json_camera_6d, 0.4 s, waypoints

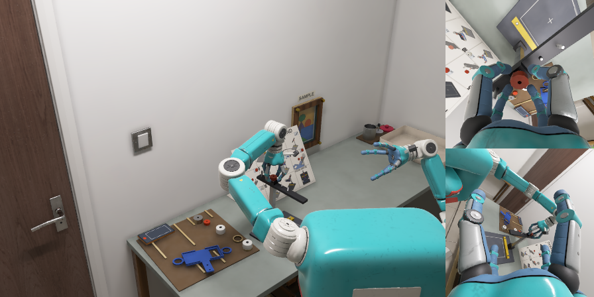R 557 48 1683, -95 22 -22, -30 -45 84, 126, tips 0 -73 123, 72 0 123, 0 72 123, -72 0 123. L 209 117 1895, 2 87 48, 76 30 -58, 40, tips 0 27 123, 27 0 123, 0 -27 123, -27 0 123. Base. Camera 1253, -3 -88 -47
{"right": {"position": [0.557, 0.048, 1.683], "rotation": [-0.089, -0.865, -0.494, -0.297, -0.450, 0.842], "gripper": 0.126, "thumb": [0.000, -0.073, 0.123], "index": [0.072, 0.000, 0.123], "middle": [0.000, 0.072, 0.123], "ring": [-0.072, 0.000, 0.123]}, "left": {"position": [0.209, 0.117, 1.895], "rotation": [0.653, -0.378, 0.656, 0.757, 0.305, -0.578], "gripper": 0.040, "thumb": [0.000, 0.027, 0.123], "index": [0.027, 0.000, 0.123], "middle": [0.000, -0.027, 0.123], "ring": [-0.027, 0.000, 0.123]}, "base": [0.000, 0.000, 0.000]}

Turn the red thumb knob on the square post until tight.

{"right": {"position": [0.556, 0.048, 1.683], "rotation": [-0.089, -0.864, -0.495, -0.297, -0.451, 0.842], "gripper": 0.126, "thumb": [0.000, -0.073, 0.123], "index": [0.072, 0.000, 0.123], "middle": [0.000, 0.072, 0.123], "ring": [-0.072, 0.000, 0.123]}, "left": {"position": [0.208, 0.117, 1.895], "rotation": [-0.141, -0.480, 0.866, 0.990, -0.089, 0.112], "gripper": 0.040, "thumb": [0.000, 0.027, 0.123], "index": [0.027, 0.000, 0.123], "middle": [0.000, -0.026, 0.123], "ring": [-0.027, 0.000, 0.123]}, "base": [0.000, 0.000, 0.000]}
